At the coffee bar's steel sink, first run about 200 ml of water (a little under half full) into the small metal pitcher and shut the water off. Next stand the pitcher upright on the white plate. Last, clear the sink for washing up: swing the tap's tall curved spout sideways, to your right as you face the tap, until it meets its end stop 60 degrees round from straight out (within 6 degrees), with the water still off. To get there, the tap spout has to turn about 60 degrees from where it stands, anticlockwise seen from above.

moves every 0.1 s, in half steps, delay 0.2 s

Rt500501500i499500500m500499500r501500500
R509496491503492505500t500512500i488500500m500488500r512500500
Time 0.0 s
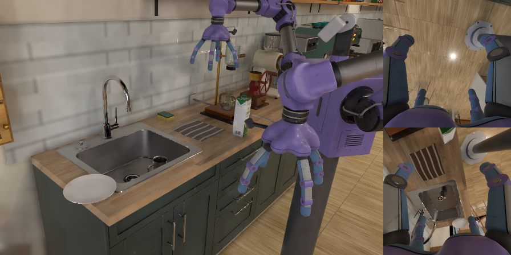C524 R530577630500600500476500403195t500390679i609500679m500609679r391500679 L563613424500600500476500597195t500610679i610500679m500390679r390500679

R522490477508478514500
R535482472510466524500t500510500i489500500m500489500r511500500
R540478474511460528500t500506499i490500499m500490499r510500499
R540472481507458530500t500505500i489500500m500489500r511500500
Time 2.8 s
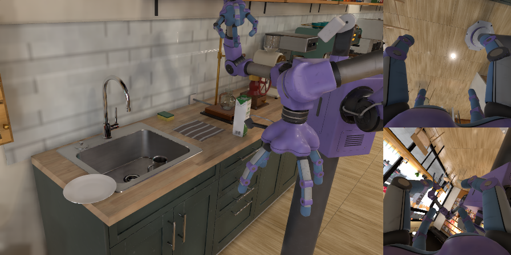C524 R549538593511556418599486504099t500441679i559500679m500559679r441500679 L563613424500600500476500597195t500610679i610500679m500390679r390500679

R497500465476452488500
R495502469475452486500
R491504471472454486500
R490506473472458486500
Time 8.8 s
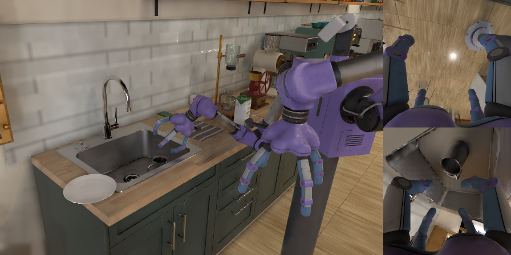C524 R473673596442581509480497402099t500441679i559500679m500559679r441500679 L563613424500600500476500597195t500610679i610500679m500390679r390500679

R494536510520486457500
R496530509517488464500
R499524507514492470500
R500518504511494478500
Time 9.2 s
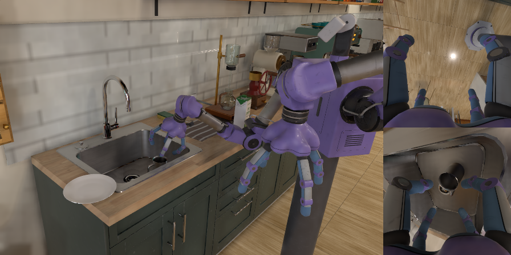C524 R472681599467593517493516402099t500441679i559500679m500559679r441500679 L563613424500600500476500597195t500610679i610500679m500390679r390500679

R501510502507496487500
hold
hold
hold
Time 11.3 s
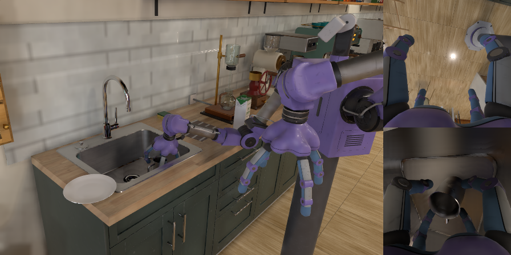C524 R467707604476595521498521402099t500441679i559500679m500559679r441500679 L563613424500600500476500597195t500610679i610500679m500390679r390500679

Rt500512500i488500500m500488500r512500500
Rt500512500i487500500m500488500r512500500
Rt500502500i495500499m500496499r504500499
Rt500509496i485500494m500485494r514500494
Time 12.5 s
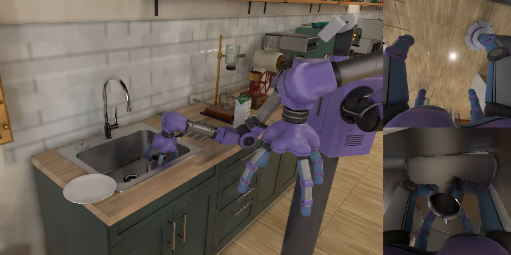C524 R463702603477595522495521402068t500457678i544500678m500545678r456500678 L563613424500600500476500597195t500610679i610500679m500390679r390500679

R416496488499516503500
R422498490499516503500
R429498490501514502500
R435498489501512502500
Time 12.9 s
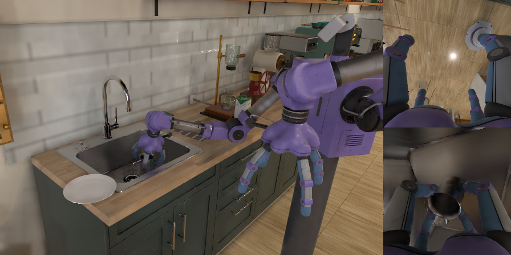C524 R446702601480595524484521404068t500457678i544500678m500545678r456500678 L563613424500600500476500597195t500610679i610500679m500390679r390500679

R442500490499512503500
R452502491499510503500
R466510496
R478518496501502502500
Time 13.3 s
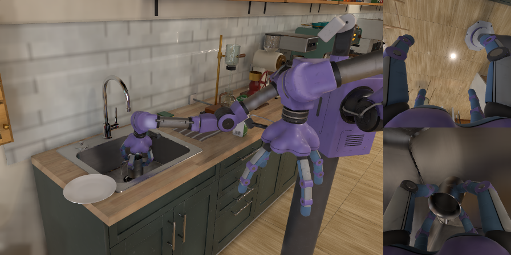C524 R433702599483595526475521406068t500457678i544500678m500545678r456500678 L563613424500600500476500597195t500610679i610500679m500390679r390500679

R490522498
R496518497498502501500
hold
R498502501
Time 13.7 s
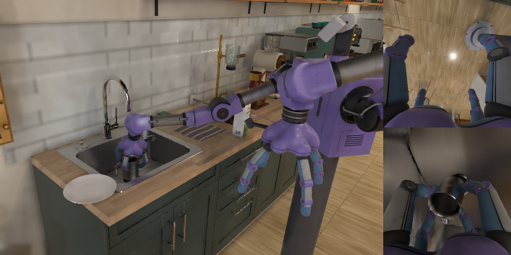C524 R429706599483595527473522406068t500457678i544500678m500545678r456500678 L563613424500600500476500597195t500610679i610500679m500390679r390500679

hold
hold
Rt500514494i477500490m501476490r522500491
Rt500505499i492500498m500492498r508500498
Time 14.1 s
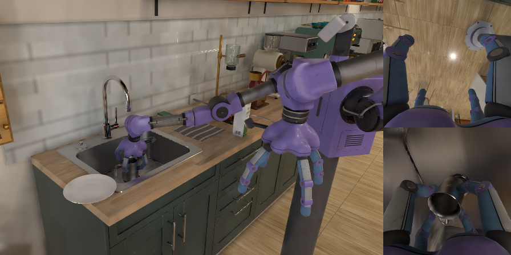C524 R429707599483595526472521406068t500457678i544500678m500545678r456500678 L563613424500600500476500597195t500610679i610500679m500390679r390500679

Rt500499500i501500500m500501500r499500500
Rt500497500i503500500m500503500r497500500
Rt500495500i505500500m500505500r495500500
Rt500482500i518500500m500517500r483500500
Rt500477500i522500500m500521500r477500500
Rt500483500i517500500m500516500r483500500
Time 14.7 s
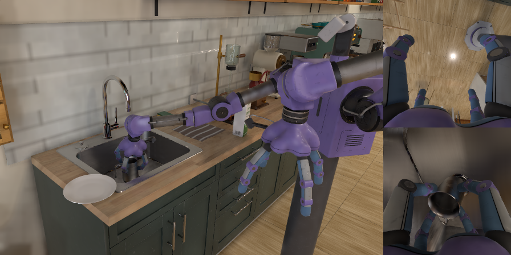C524 R429706599483595526472521406082t500449678i551500679m500551679r450500678 L563613424500600500476500597195t500610679i610500679m500390679r390500679

Ri508500500
hold
hold
Rr500500501
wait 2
R503468494t500512501i488500500m500488500r512500500
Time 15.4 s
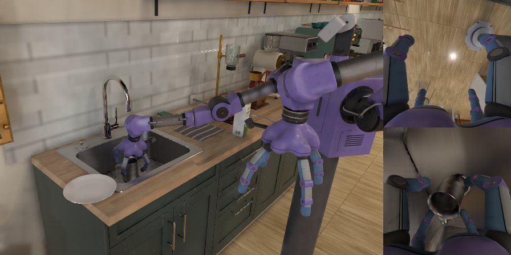C524 R429707599483595526472521406114t500433678i567500679m500567679r433500679 L563613424500600500476500597195t500610679i610500679m500390679r390500679

R507436492503498501500
R505416509507494505500t500512500i488500500m500488500r512500500
R501416531512490510500t500513500i488500500m500488500r513500500
R493426558517486516500t500513500i488500500m500488500r512500500
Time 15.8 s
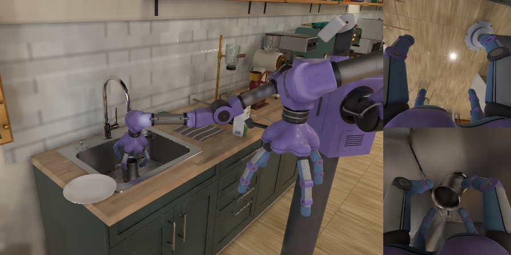C524 R430695598480594528474522406093t500444679i556500679m500556679r443500679 L563613424500600500476500597195t500610679i610500679m500390679r390500679

R488440575521484518500t500512500i488500500m500488500r513500500
R485448583522482520500t500513500i487500500m500488500r513500500
R484448585523482522500t500513500i487500500m500488500r513500500
R483448584523482522500t500511500i487500500m500487500r513500500
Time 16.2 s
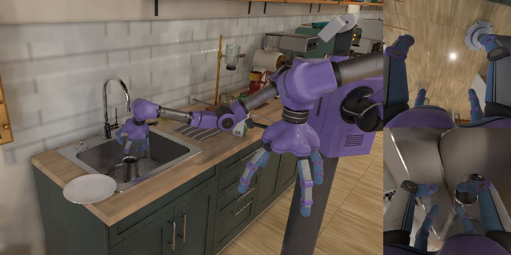C524 R427681612465586537481532407064t500459679i543500679m500543679r458500679 L563613424500600500476500597195t500610679i610500679m500390679r390500679

R481446583523482522500i494500500m500494500r506500500
R479436575522480520500i495500499m500494499r505500499
R474426562520476516500t500504499i495500498m500496498r505500498
R467418545516474512500t500500499i498500500m500497500r502500500
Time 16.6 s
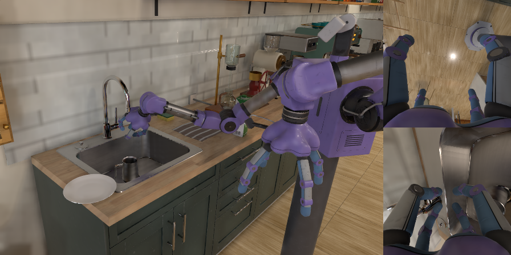C524 R422669630447573543489544411043t500470679i532500679m500532679r468500679 L563613424500600500476500597195t500610679i610500679m500390679r390500679

R465418532511474508500i499500500
R465422523510476506500
R464438522507480505500t500499501
R461474521505484504500
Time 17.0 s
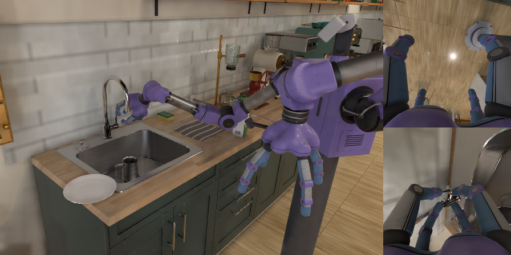C524 R415651637435565539502552415040t500470678i530500679m500530679r470500679 L563613424500600500476500597195t500610679i610500679m500390679r390500679

R459506522504490503500
R468524517
R479522511
R489516506
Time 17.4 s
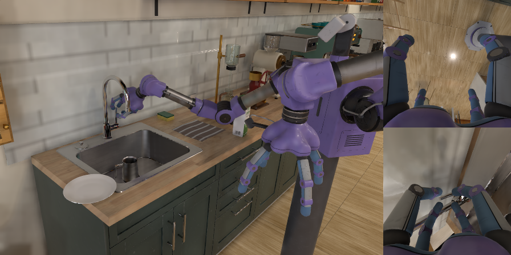C524 R406649641431564535508555417040t500470679i530500679m500530679r470500679 L563613424500600500476500597195t500610679i610500679m500390679r390500679

hold
hold
hold
Rt500506500i495500500m500494500r506500500
R500500500501498502500
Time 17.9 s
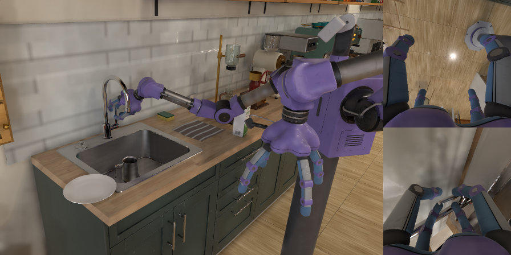C524 R405651642431563535508555417040t500470679i530500679m500530679r470500679 L563613424500600500476500597195t500610679i610500679m500390679r390500679

Rt500506499i495500500r506500499
Rt500506499i495500500m500494499r507500499
Rt500505500i495500500m500494500r506500500
Rt500504500i495500500r505500500
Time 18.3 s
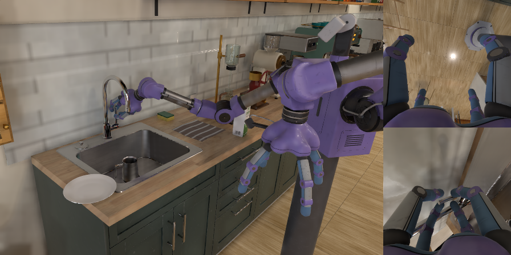C524 R405651642430563535508555417027t500477679i525500679m500523679r477500679 L563613424500600500476500597195t500610679i610500679m500390679r390500679

Rt500504500i495500500m500495500r505500500
Rt500505500i495500500m500494500r506500500
Ri495500500m500494500r506500500
Rt500499500i494500500m500499499r501500499
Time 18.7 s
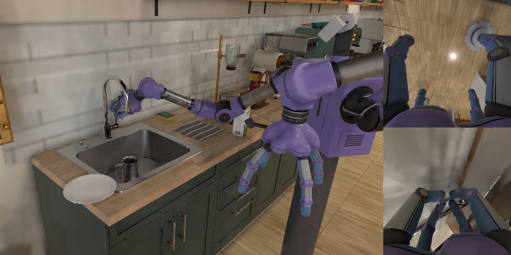C524 R405651642430563535508555417017t500482679i519500679m500518680r482500680 L563613424500600500476500597195t500610679i610500679m500390679r390500679

Ri494500499
Rt500499499i494500499
Rt500508497i492500495m500488495r512500495
Rt500513494i486500491m501481491r519499491
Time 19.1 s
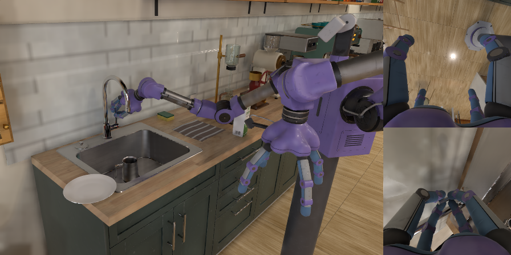C524 R405651642430563535508555417017t500481679i514500680m499518679r482501679 L563613424500600500476500597195t500610679i610500679m500390679r390500679

Rt500513493i484500489m501479489r521499489
Rt500513493i483501489m502478488r522499488
Rt500515492i481502488m504478487r524499486
Rt500516491i480502487m505476485r526499484
Rt500519489i476502484m505473482r529499481
R504500495505500504500t500522485i471502479m506468477r534498475
R511502487510500510500t500523485i470503478m506467476r535498474
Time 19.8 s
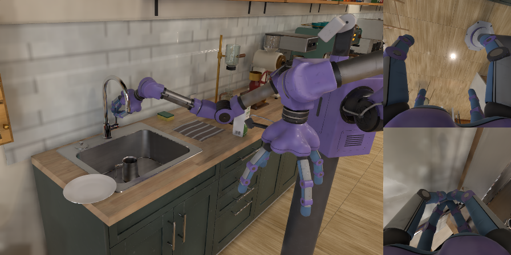C524 R405651642430563535508555417010t500484679i512499678m497514679r485501679 L563613424500600500476500597195t500610679i610500679m500390679r390500679

R518506479515500515500m507467476
R522508477516500517500
R524510476517500518500
R524514476517500518500
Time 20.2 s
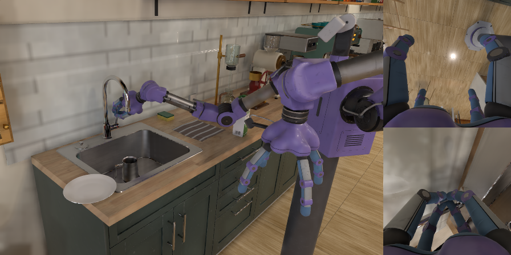C524 R407652640426555539504561421009t500485678i512498677m496513678r486501679 L563613424500600500476500597195t500610679i610500679m500390679r390500679

R523514479513500516500i471505479m509468476r535497474
R517514482511500512500
R510508490506500508500
Ri471507479m509468477r534496475
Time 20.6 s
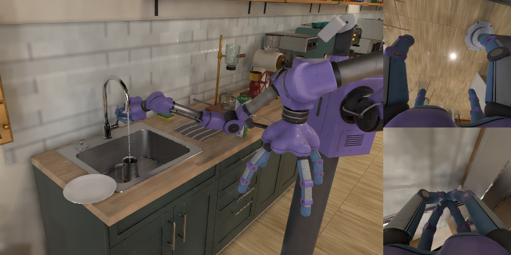C524 R412654636420541544496569427008t500486678i512497677m497513678r486501679 L563613424500600500476500597195t500610679i610500679m500390679r390500679

R503502496
Rt500522485i471508480m510468477
hold
hold
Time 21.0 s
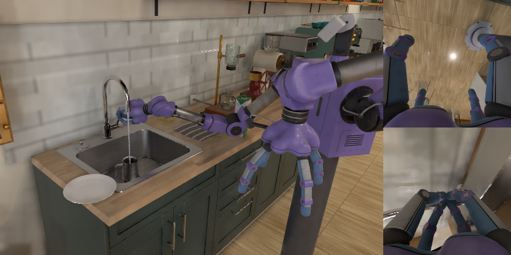C524 R412654635419539545494570429007t500485678i512497677m497512678r486501679 L563613424500600500476500597195t500610679i610500679m500390679r390500679

Ri472509480m511468476r534495475
hold
hold
hold
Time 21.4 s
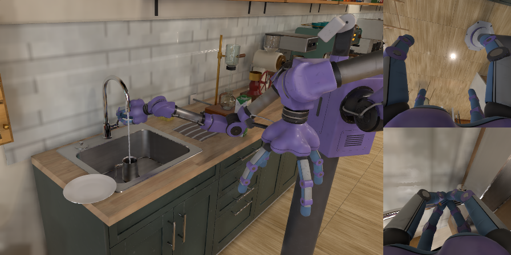C524 R412654635419539545494570429007t500486678i512497678m497513678r486501679 L563613424500600500476500597195t500610679i610500679m500390679r390500679

Ri472510480m512468476r534494475
hold
hold
Rt499522485i473511480r534493475
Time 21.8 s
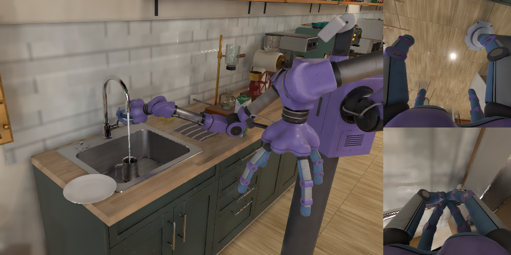C524 R412654635419539545494570429007t500486678i512497678m497513678r486501679 L563613424500600500476500597195t500610679i610500679m500390679r390500679

hold
Rt499522485i473512481m513468475
hold
Rt499522485r533492475
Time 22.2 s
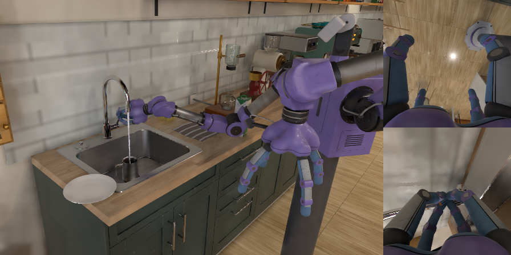C524 R412654635419539545494570429007t500486678i512497678m497513678r486501679 L563613424500600500476500597195t500610679i610500679m500390679r390500679

hold
hold
Rt499523485i473513481m514468475
hold
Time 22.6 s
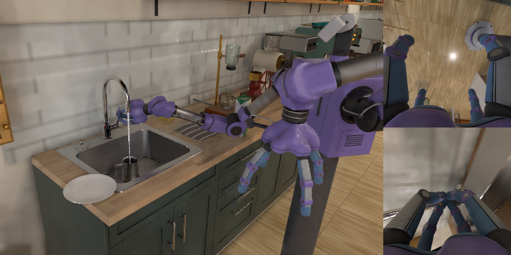C524 R412654635419539545494570429007t500485678i512497678m497513678r486501679 L563613424500600500476500597195t500610679i610500679m500390679r390500679

Rt499523485i473514481m515467475r533491476
hold
hold
hold
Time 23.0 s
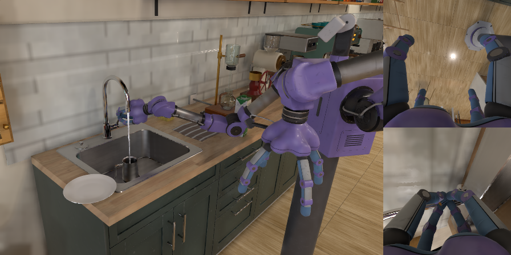C524 R412654635419539545494570429007t500486678i512497678m497513678r486501679 L563613424500600500476500597195t500610679i610500679m500390679r390500679

hold
Rt499523485i473515481m516467475r533490476
hold
hold
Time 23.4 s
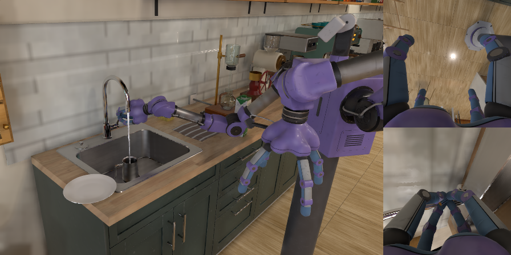C524 R412654635419539545494570429007t500485678i512497678m497513678r486501679 L563613424500600500476500597195t500610679i610500679m500390679r390500679

hold
Rt499523484i474516481m517467474r532489476
R495498503497500495500
R487492509492500489500
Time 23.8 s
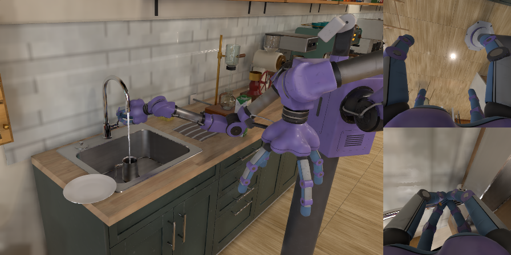C524 R412654635419539545494570429008t500485678i512497678m498513678r486501679 L563613424500600500476500597195t500610679i610500679m500390679r390500679

R476486519484500483500
R468484529480500479500
R464486530482500478500
R466490530482500480500
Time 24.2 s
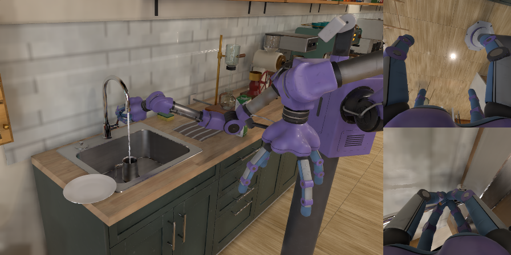C524 R410653637423550541500564423008t500485678i513497678m498513678r487500679 L563613424500600500476500597195t500610679i610500679m500390679r390500679

R472494524487500484500
R478498518492500489500
R486498512495500496500
hold
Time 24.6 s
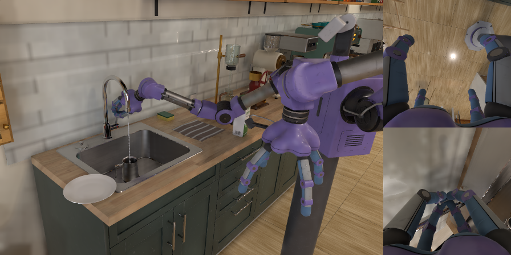C524 R405651642432565534509554416008t500485678i513498678m497513678r487499679 L563613424500600500476500597195t500610679i610500679m500390679r390500679

hold
hold
R498502501500500500500
hold
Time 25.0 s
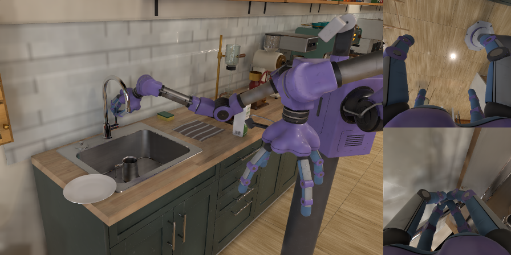C524 R404651642433567532510551415008t500485678i514498678m497513678r487499678 L563613424500600500476500597195t500610679i610500679m500390679r390500679

hold
hold
hold
R500500500500500500500
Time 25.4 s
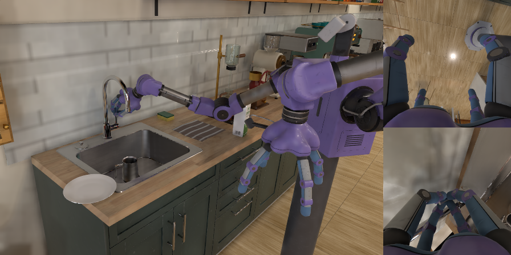C524 R404651642433567532511551415008t500485678i513498678m497513678r487499678 L563613424500600500476500597195t500610679i610500679m500390679r390500679

hold
hold
hold
Rt500516490i481509489m510477484r522497486
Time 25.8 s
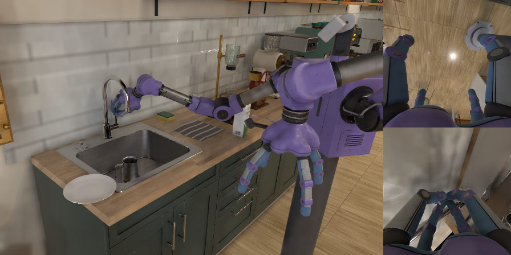C524 R404651642434568532511550414008t500485678i513498678m497512678r487499678 L563613424500600500476500597195t500610679i610500679m500390679r390500679

Rt500504498i495503498m503494497r505498497
Rt500498500i501500500m500501500r499500500
Rt500497500i504500500m500504500r497499500
Rt500494499i507501500m501508500r493500499
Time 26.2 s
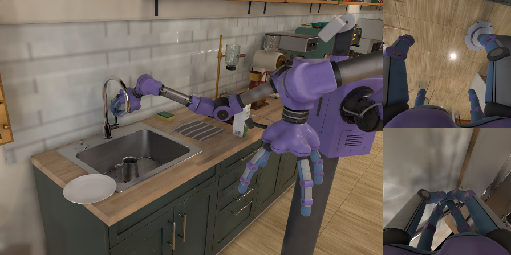C524 R405651642434568532511550414010t500484679i513497678m497513678r485500679 L563613424500600500476500597195t500610679i610500679m500390679r390500679

Rt500485500i516502500m502518500r484500499
Rt500487500i516503501m503517501
Rt500493500i510502501m502510501r490500500
Rr497500501
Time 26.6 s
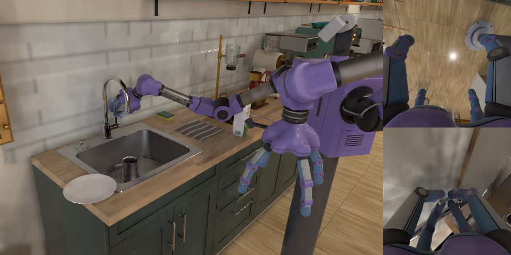C524 R404651642433567532511551414031t500473678i523498677m498524678r476500678 L563613424500600500476500597195t500610679i610500679m500390679r390500679

Rt500501500
R504500498
R517494493504500503500
R533490489
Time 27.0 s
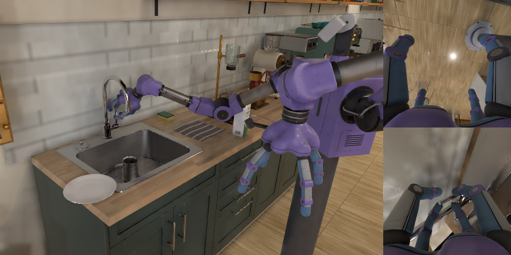C524 R405651642433567532511551415041t500470678i530500678m499530679r470500679 L563613424500600500476500597195t500610679i610500679m500390679r390500679

R547488486
R552490488
R554494494
R544498502
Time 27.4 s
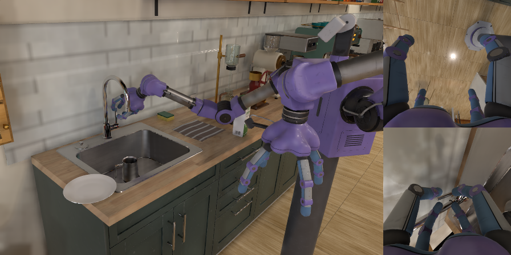C524 R412649640432566533510552415041t500470678i530500678m500530679r470500679 L563613424500600500476500597195t500610679i610500679m500390679r390500679

R524500503
hold
hold
hold
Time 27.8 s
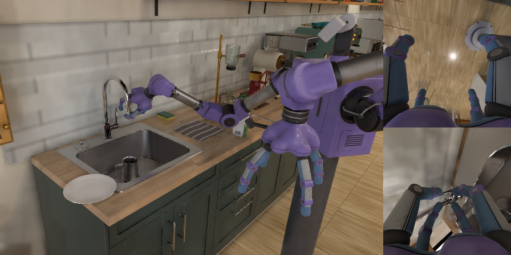C524 R420649639432566533510552415041t500470678i530500678m500530679r470500679 L563613424500600500476500597195t500610679i610500679m500390679r390500679

R520514491504500495500t500491500i509500500m500509500r491500500
R539532479506500490500t500479500i521500500m500521500r479500500
R541550462509500484500t500469500i532500500m500531500r468500500
R533560451510498481500t500472501i535500501m500534500r465500500
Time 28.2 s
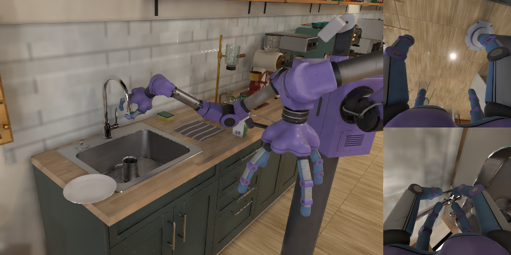C524 R422651638434567534511554416049t500466679i534500678m500534679r467500679 L563613424500600500476500597195t500610679i610500679m500390679r390500679

R532564437508492482500t500477500i525500500
R541560433503484485500
R549554431495478487500
R553550429488474490500
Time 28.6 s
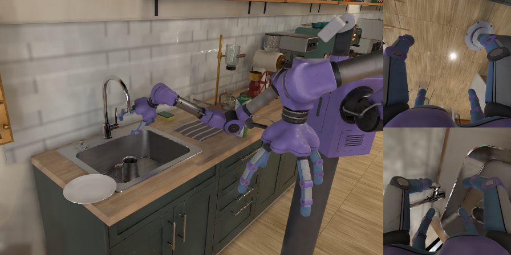C524 R430663627441572536522557421117t500432679i569500679m500568679r431500679 L563613424500600500476500597195t500610679i610500679m500390679r390500679

R554546431487472493500
R553544433488472495500
R547542439488474495500
R537540446488476495500
